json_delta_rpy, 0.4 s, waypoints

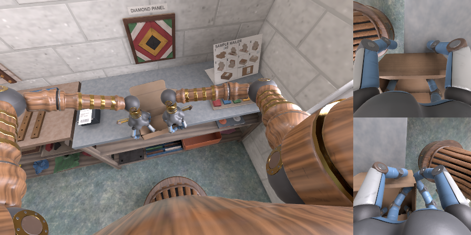R 507 -106 862, -10 -11 -99, -78 63 1, 24, tips 0 -28 172, 17 1 167, 4 15 167, -18 9 165. L 553 110 841, 0 0 -100, 64 77 0, 109, tips 0 64 179, 64 0 179, -2 -64 179, -65 -1 179. Base. Camera 98 -14 1694, 49 -11 -86, -22 -97 0

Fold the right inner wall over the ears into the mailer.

{"right": {"position": {"x": -4.2, "y": -4.7, "z": -15.2}, "rotation": {"roll": -0.7, "pitch": 0.2, "yaw": -0.7}, "grip": 0.04, "thumb": {"thumb_x": 0.0, "thumb_y": 13.0, "thumb_z": -6.7}, "index": {"index_x": -11.4, "index_y": -1.0, "index_z": -5.7}, "middle": {"middle_x": -3.8, "middle_y": -9.6, "middle_z": -5.1}, "ring": {"ring_x": 11.2, "ring_y": -8.8, "ring_z": -2.6}}, "left": {"position": {"x": -2.3, "y": 1.9, "z": -11.8}, "rotation": {"roll": 2.2, "pitch": 0.4, "yaw": -1.0}, "grip": 0.58, "thumb": {"thumb_x": 0.0, "thumb_y": 0.7, "thumb_z": 0.0}, "index": {"index_x": -0.1, "index_y": 0.0, "index_z": 0.0}, "middle": {"middle_x": 1.6, "middle_y": -3.2, "middle_z": 1.1}, "ring": {"ring_x": -9.0, "ring_y": -0.9, "ring_z": 1.0}}}
